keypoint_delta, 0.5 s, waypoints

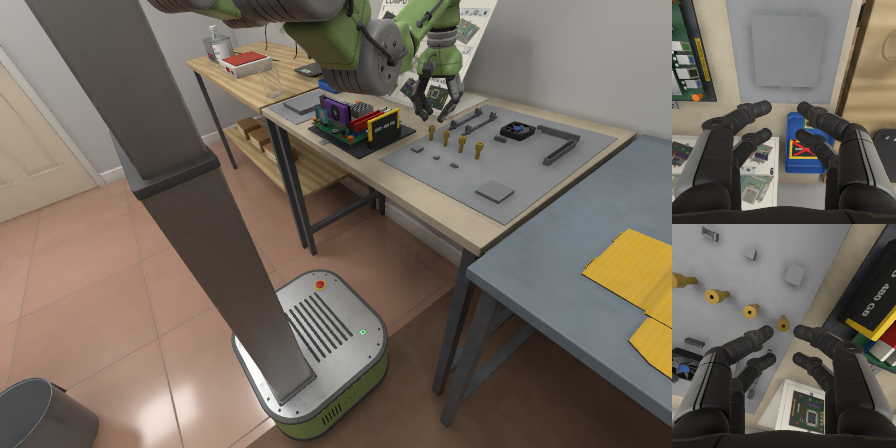R 205 325 737, 0 100 0, -86 1 50, 21, tips 18 -19 147, 18 19 146, -18 18 146, -18 -18 147. L -90 241 1114, 0 100 0, -56 0 83, 28, tips 18 22 146, 18 -22 147, -18 -23 147, -18 22 146. Base. Camera 1193, -9 66 74, 99 13 0

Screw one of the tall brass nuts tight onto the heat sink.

R501523500504501498496501503i500500500m500500500r500500500 L500500500502500496497500504i500501500m500500500r500500500 B500500500
